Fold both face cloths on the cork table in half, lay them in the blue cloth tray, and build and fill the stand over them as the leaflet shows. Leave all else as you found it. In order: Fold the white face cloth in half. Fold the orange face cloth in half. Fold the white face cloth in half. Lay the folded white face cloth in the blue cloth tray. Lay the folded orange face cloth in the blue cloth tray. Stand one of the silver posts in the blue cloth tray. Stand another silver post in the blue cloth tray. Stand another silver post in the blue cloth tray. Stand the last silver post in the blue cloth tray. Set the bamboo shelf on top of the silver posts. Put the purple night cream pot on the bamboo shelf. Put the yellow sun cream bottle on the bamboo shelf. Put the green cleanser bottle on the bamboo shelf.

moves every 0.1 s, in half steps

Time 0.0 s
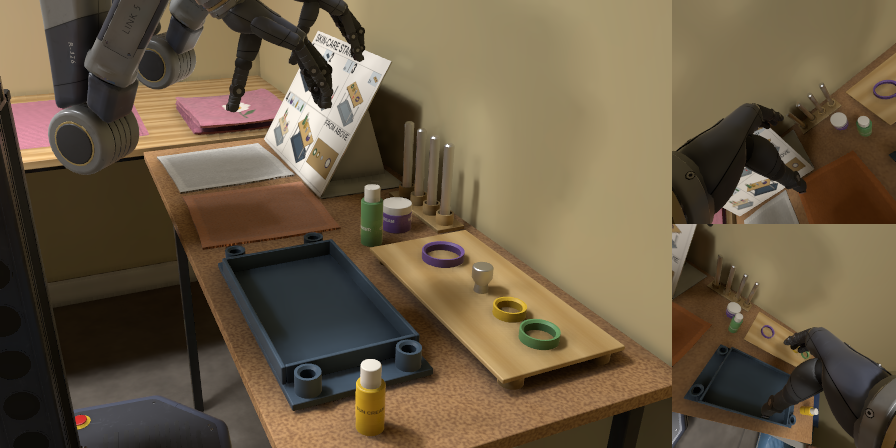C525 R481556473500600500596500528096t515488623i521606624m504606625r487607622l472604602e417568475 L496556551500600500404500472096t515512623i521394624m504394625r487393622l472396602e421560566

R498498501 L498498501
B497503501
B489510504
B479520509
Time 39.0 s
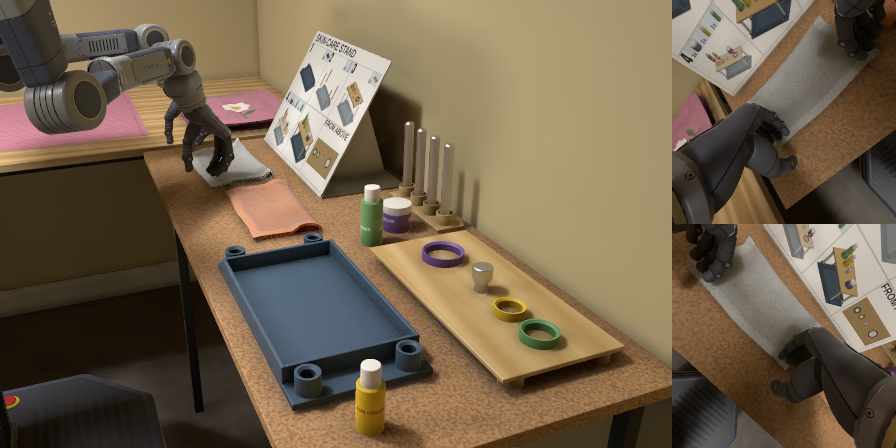C525 R429621587475595481577531556035t515522624i521572625m504572625r487572622l472574609e396565507 L411621631470595494407469480034t515478624i521429625m504428625r487428622l472426609e334568593

R496532500 L500532496
R497518499 L499516498
R499504498 L499504498
R503502501i500501501 L502502499i500499500
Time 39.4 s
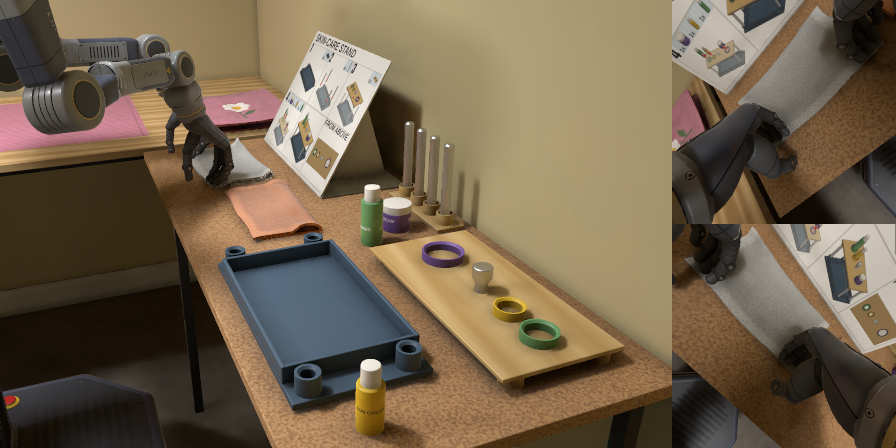C525 R429625587476595482577530556034t515522624i521571625m504570625r487572622l472574609e396565507 L411625631470595494407470480033t515478624i521430625m504429625r487428622l472426609e334568593

R508502502 L505502501
R515500505 L509502504
R520500506m500503501 L513500506i500497501m501498501
R521500508i500504501m500504501 L513500506i500495501m501497501
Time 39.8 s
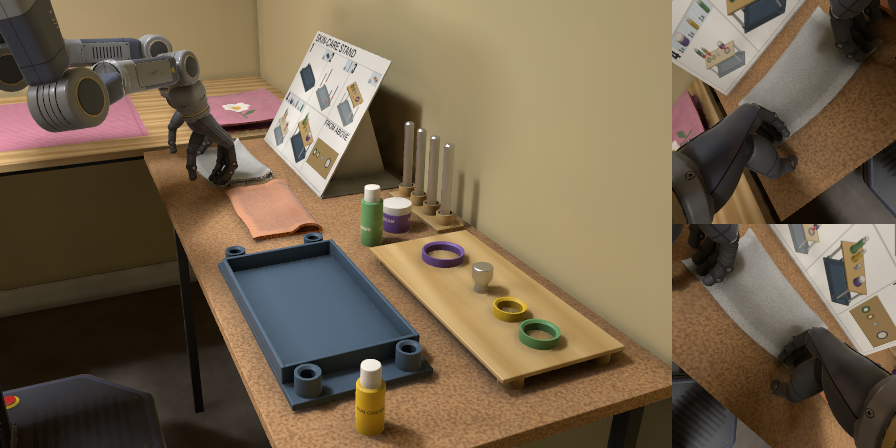C525 R431625589475595482577531556032t515522624i521568625m504569625r487572622l472574609e398564509 L412625631470595494407469480031t515478624i521432625m504431624r487428622l472426609e336568593

R519500507i500505501 L513500506m500496501
R519500507i500506501m500505501 L513500506i500494501m500495501
R518502506 L513500506500500500500i500493501
Ri500507501m500505501 Lm500495502
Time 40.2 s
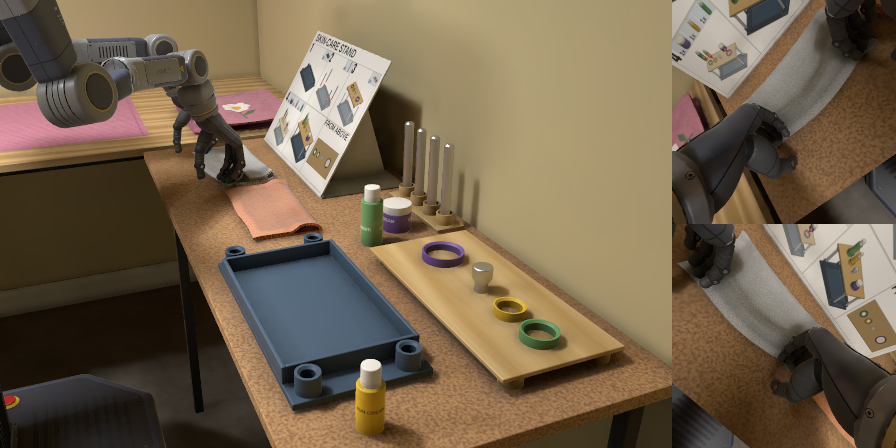C525 R435625590475595482577531556033t515522624i521569625m504570625r487572622l472574609e401563511 L415625632470595493407469480032t515478624i521432625m504431625r487428622l472426609e339568594

Li500492501m500495502
R502500499i500508501 Lm500494502
Rm500505501 Li500492501m499494502
hold
Ri500507500
Ri500508500 Li500492501m499494501
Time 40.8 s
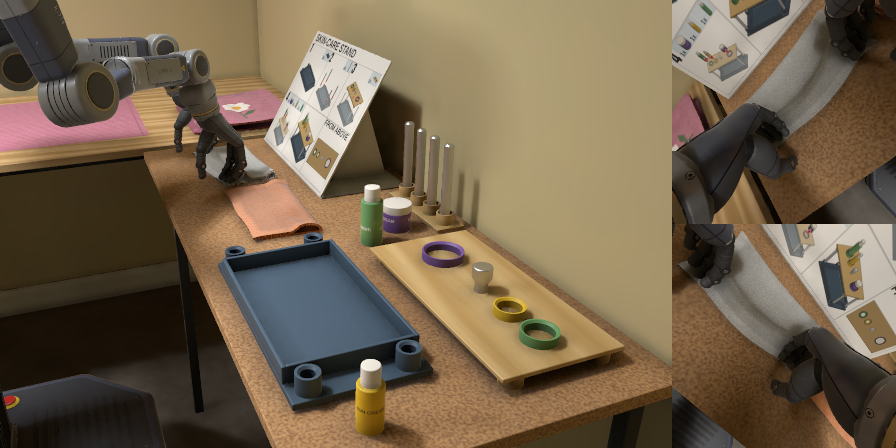C525 R436625590475595482577531556034t515522624i521571625m504572625r487572622l472574609e401563511 L415625632470595494407469480033t515478624i521430625m504430625r487428622l472426609e340568594

Rm500504502
R502502499i500506501 Li501492501m500493501
hold
Rm499504501
R502500499t500496500i500510501m499508501r500504500l500504500 L501500502t500503500i500488501m500490501r500496500l500496500
R502488499t500491500i500516500m499515500r500509500l501507500 L503488501t500509500i500481501m500484501r500491500l500492500
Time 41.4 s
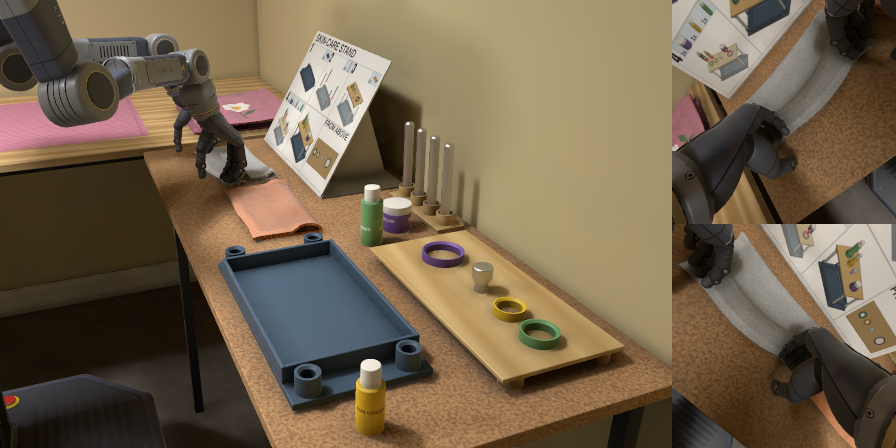C525 R436624590475595482577531556039t515520624i521575626m504574626r487574622l472576609e401563511 L415624632470595494407469480038t515479624i521426625m504426625r487426622l472424609e340568594

R503474498502500499500i500517500m500516500 L504472502501500497500i500480500m500483501
R507470500508500490500i500512499m500512499l500505500 L508466505503500489500t500506500i500485499m500487500l500494500
R508470502515500482500t500498500i500498500m500499500l500503500 L509470506505500478500i500501499m500500499
R507476500516500476500i500492500m500494500 L510476505507500473500i500509500m500507499
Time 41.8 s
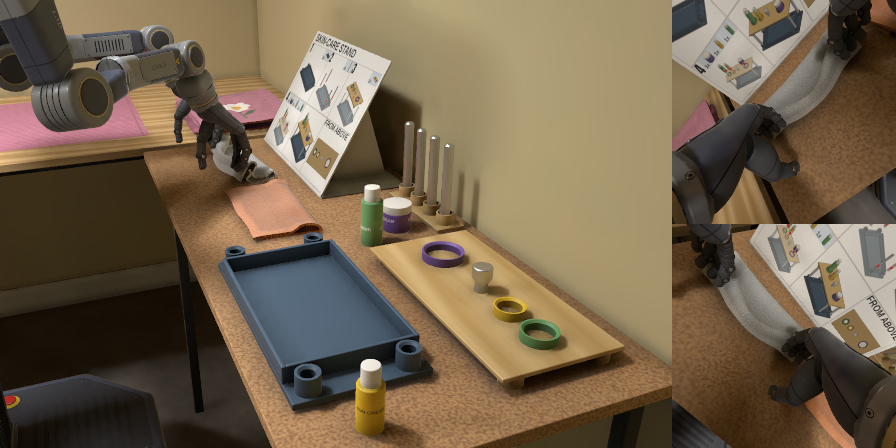C525 R438619591484598489579519558058t515513624i521587625m504586626r487581622l473582609e398564508 L418619634481598496404480480060t515487624i521411625m504412625r487420622l472417609e337568593

R510482501518500475500 L511482507506500471500i500510500
R511488503518500475500i500495500m500496500 L512486509506500471500m500505500
R513488502517500478500 L514488508506500471500i500503500
R512490500515500482500 L513492506506500475500
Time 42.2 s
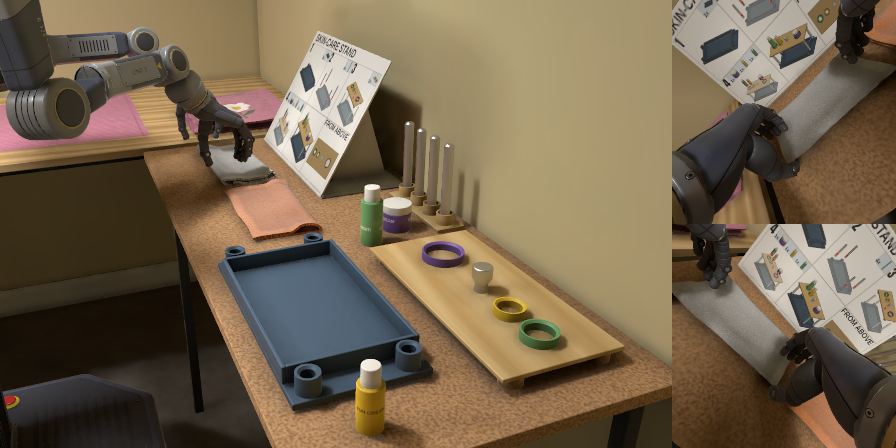C525 R441616592501600501581498559052t515513624i521580625m504581626r487581622l473582609e391567503 L422616636502600500402502479052t515487624i521419625m504419625r487420622l472417609e330567592

R508492502511500484500 L508492505505500481500
L504494502
hold
hold
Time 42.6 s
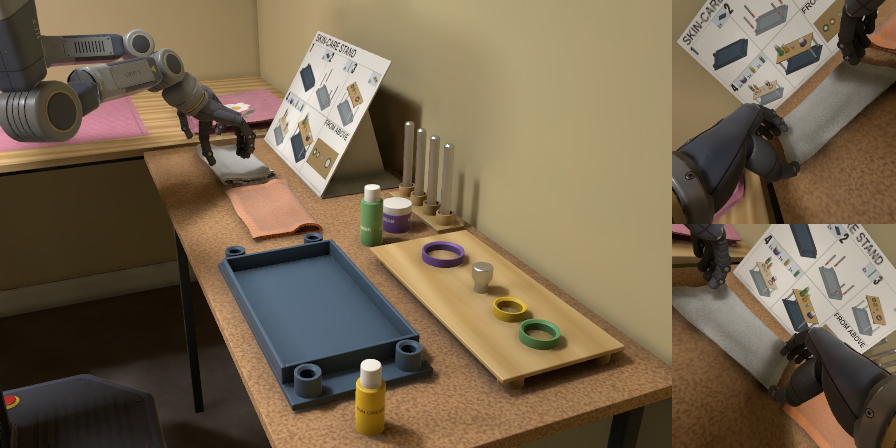C525 R442615593507600505580492559052t515513624i521580625m504580626r487581622l473582609e389567501 L423615637508600502402508479052t515487624i521420625m504419625r487420622l472417609e328567591

hold
R527500509497500507500t500505500i500495500m500494500r500495500l500494500 L524500509500500507500t500495500i500505500m500505500r500505500l500505500
R553502522491500512500e576482540 L553502522498500515500
R578504532486500520500i500495500m500494500r500495500 L579504534495500522500i500505500m500505500r500505500
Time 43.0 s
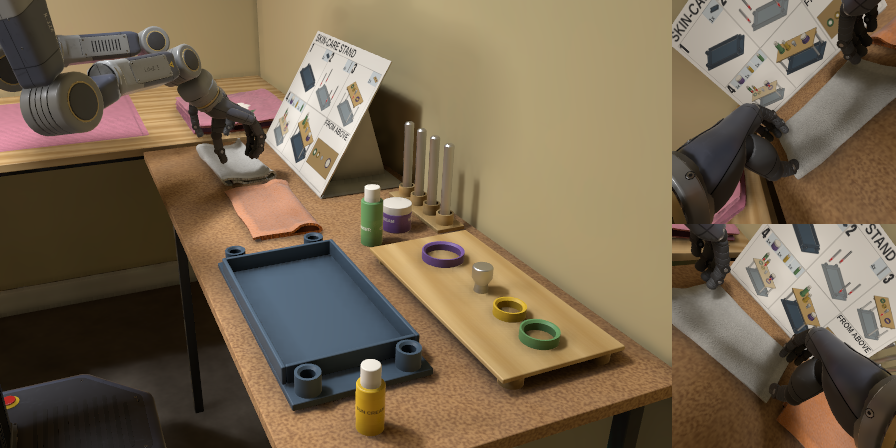C525 R450616596501600500581499559044t515517624i521576625m504575626r487576622l473577609e397565505 L430616640500600500402500479044t515483625i521424625m504423625r487424622l472421609e337568593

R589510535483500522500t500504500i500495500m500495500r500495500l500496500 L587510538493500527500t500496500i500505500m500505500r500505500l500505500
R567522529487502517500t500504500i500496500r500496500 L567522529496500521500t500496500i500504500m500505500l500505500
R536536518493502511500t500504500i500497500 L535536516498500513500t500496500
R509540504498500504500t500502500 L509538504t500497500i500502500m500501500
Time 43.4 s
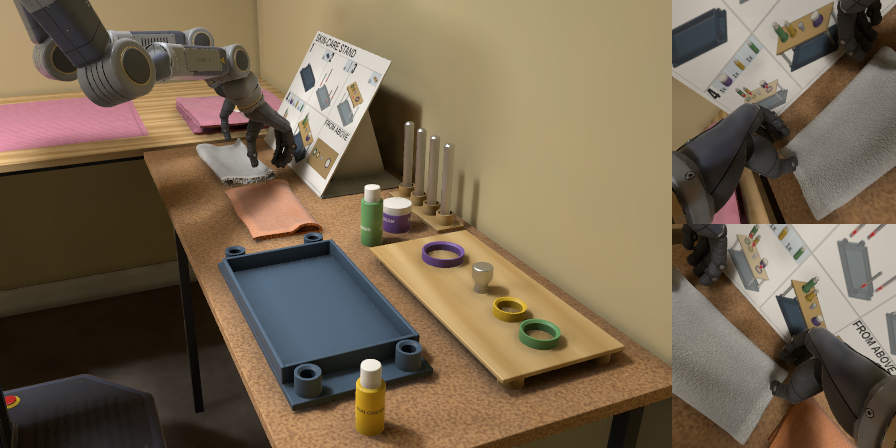C525 R463622601488599492580514558036t515521624i521572625m504571626r487572622l473574609e413556519 L442622646486599497403486480035t515479625i521428625m504429625r487428622l472426609e360565599

R499532498t501506499i500496499m500498499 L500532500
R496520498t500501500i500499500m500500499 L498520497
R499506498
Rm500501500 Li500499500
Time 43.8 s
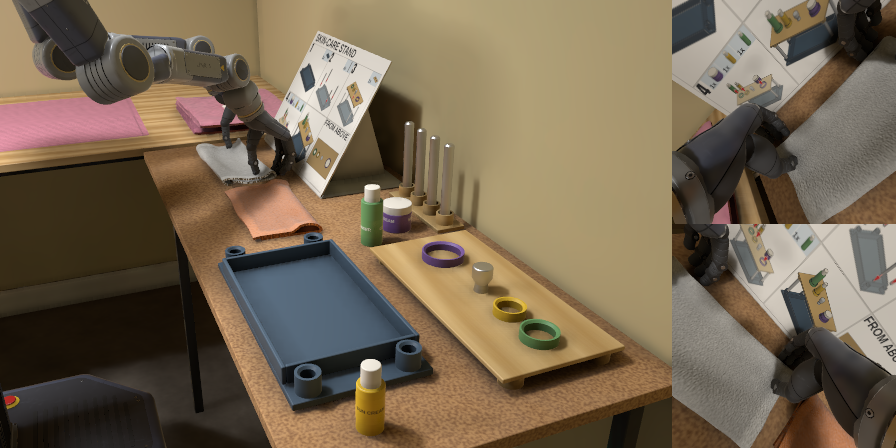C525 R462626601489599492580514558033t515523624i521570625m504571625r487572622l473574609e413556520 L442626645486599497403486480034t515478625i521429625m504428625r487428622l472426609e360565600

Ri500501500
Lm500501500
Rt500504500i500496500m500497500r500496500l500496500 Lt500495500i500504500m500504500r500504500l500504500
Rm500496500r500495500l500495500 Li500505500m500505500r500505500l500505500
R497500499t500504500i500495500m500496500r500495500l500495500 Lt500495500i500505500m500505500r500505500l500505500
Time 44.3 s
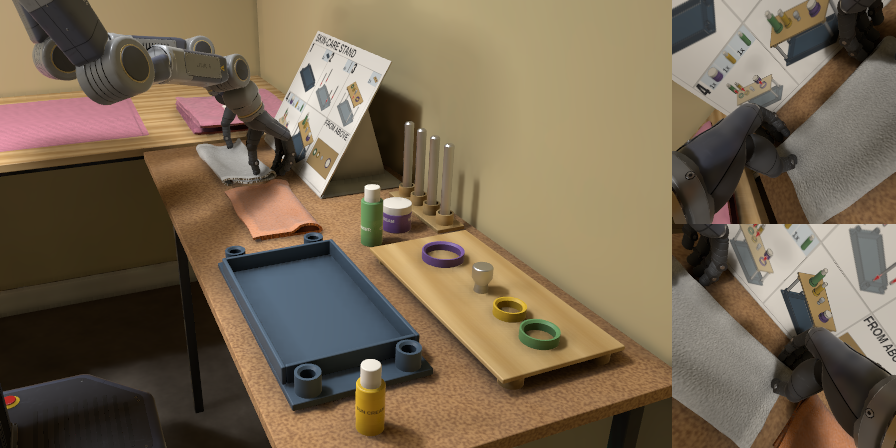C525 R462626601489599492580514558029t515525624i521568625m504569625r487569622l473571609e413556520 L442626645487599497403486480029t515475625i521431625m504431625r487431622l472429609e360565600

R497500499t500504500i500495500m500496500r500495500l500495500 L497500499t500495500i500505500m500505500r500505500l501505500
R496498498t500504500i500495500m500496500r500495500l500495500 Lt500495500i500505500m500505500r500505500l501506500
R496498498t500504500i500495500m500496500r500495500l500495500 L496498498t500495500i500505500m500505500r500505500
R496500498t500504500i500495500m500496500r500495500l500495500 L496498498t500495500i500505500m500505500r500505500l500505500
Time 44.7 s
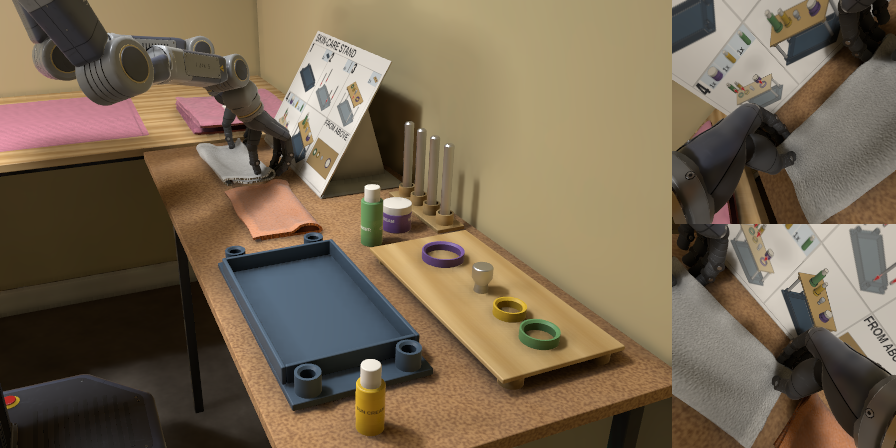C525 R462626601489599492580514558020t515529624i521563625m504564625r487563622l472565609e413556520 L442626645487599497403486479018t515470625i521437625m504437625r487437622l473436609e360565600

R496500498t500504500i500495500m500496500r500495500l500495500 L496498498t500494500i500505500m500505500r500505500l500505500
Rt500505500i500495500m500496500r500495500l500495500 Lt500494500i500505500m500505500r500505500l500505500
R496500498t500505500i500494500m500496500r500495500l500495500 L496500498t500493499i500506500m500505500r500505500l500505500
R495500496t500506500i500494500m500496501r500495500l500495500 Lt500493499i500506500m500505500r500505500l500505500
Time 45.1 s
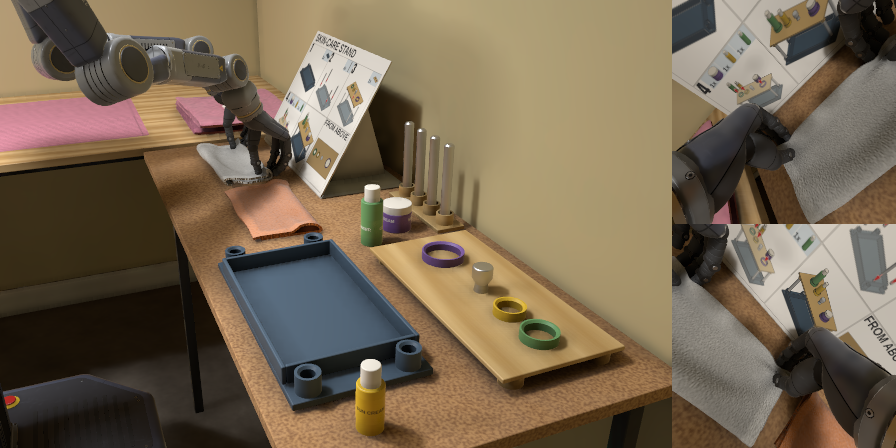C525 R462626601489599492580514558012t515532625i521558626m504560625r487557622l472559609e412556520 L442626645487599497403486479007t515465625i521443626m504443625r487443622l473442609e360565599

Rt500506499i500493499m500495500r500495500l500495500 Lt500493499i500506500m500505500r500505500l500505500
Rt500507499i500492499m500495500r500494500l500495500 L498498497i500507499m500505500r500506500l500505500
Rt500507500i500496499m500494500r500494500l500495500 Lt500498499i500508498m500506499r500506500l500506500
R495500496i500497499m500494500r500494500l500495500 L496498498i500506498m500506499r500506500
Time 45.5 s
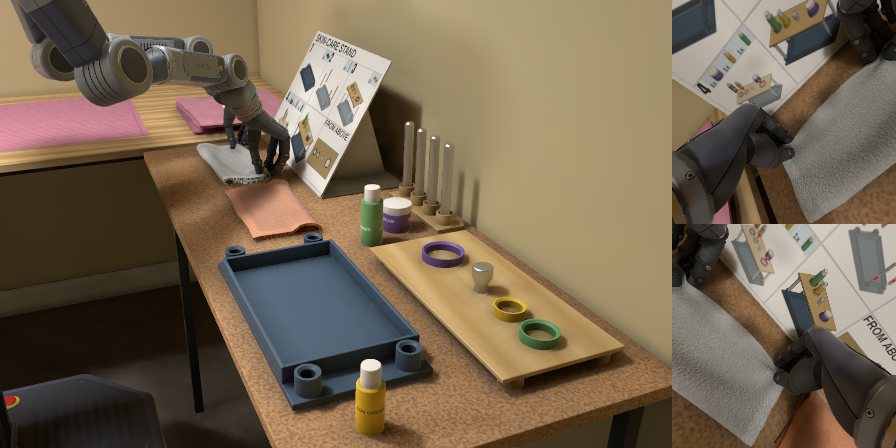C525 R461625601489599492580513558005t515535625i521555627m504555626r487551622l472553609e412556519 L441626645487599497403486479002t515465626i522447626m504448626r487449622l472448610e359565599

R489486493502500499500t500502499m500493499l501496500 L491486496501500497500t500492498i499505498m500502499
R482472490504500495500t500505498i500497499 L483470492501500495500t501486497i499506498m500502499
R479460489506500491500t501513497i500493498m501496498 L479456489502500492500t501481495i498509497m500503498
R477452489506500491500t501519495i499491497m501497498 L477452489503500489500t501481493m500504497
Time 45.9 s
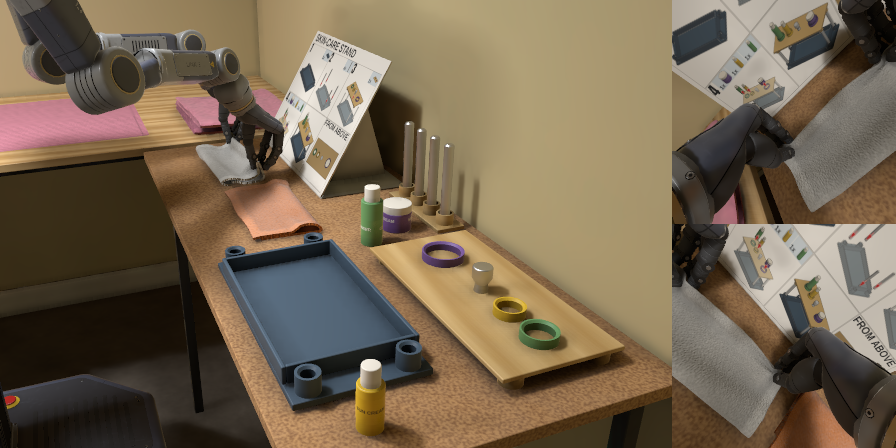C525 R459620600492600495581509558002t515534626i521551626m503551626r487547622l473549609e409559515 L439620644490600498403490479001t515464626i522447626m504448626r487453622l472451609e354566598

R478454487505500492500t502523493i499489496m501496497 L478456490503500489500t501481493i499512496m501505497
R483462492505500492500 L481462493502500492500
R491478494 L490478495t502481494
L498492497499500498500i498511496
